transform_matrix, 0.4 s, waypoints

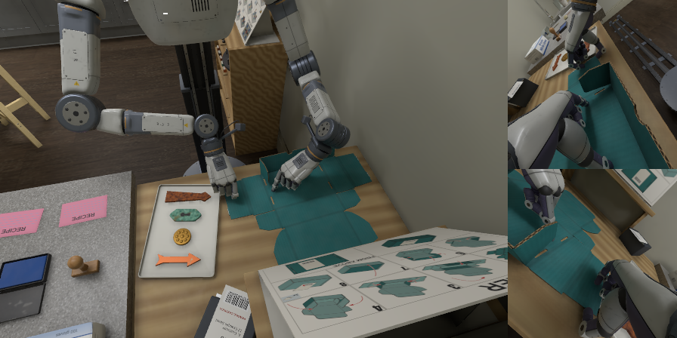R 440 32 2, 11 2 -99, 98 19 11, 27, tips 16 17 107, 16 75 108, 7 44 74, -10 40 66, -22 39 59. L 459 230 12, 1 2 -100, -22 98 2, 72, tips 16 11 122, 14 -108 123, 6 -43 74, -10 -41 66, -22 -40 59. Base. Camera 899 -7 747, -57 15 -81, 23 97 2
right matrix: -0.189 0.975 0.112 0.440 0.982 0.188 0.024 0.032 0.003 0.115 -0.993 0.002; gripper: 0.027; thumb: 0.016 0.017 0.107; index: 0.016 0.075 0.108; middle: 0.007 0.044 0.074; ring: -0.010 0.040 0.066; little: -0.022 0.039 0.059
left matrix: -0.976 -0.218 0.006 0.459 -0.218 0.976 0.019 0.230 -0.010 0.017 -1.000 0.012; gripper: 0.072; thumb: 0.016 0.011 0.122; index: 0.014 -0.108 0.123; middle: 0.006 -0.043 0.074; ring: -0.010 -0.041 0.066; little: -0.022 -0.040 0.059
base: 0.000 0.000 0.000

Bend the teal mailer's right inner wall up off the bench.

right matrix: -0.186 0.976 0.117 0.435 0.983 0.184 0.025 0.032 0.003 0.119 -0.993 0.003; gripper: 0.025; thumb: 0.016 0.019 0.106; little: -0.021 0.039 0.059
left matrix: -0.976 -0.219 -0.017 0.457 -0.220 0.974 0.058 0.231 0.004 0.061 -0.998 -0.004; gripper: 0.057; thumb: 0.015 0.008 0.123; index: 0.017 -0.100 0.125; middle: 0.006 -0.043 0.073; ring: -0.010 -0.041 0.065; little: -0.021 -0.040 0.059
base: 0.000 0.000 0.001
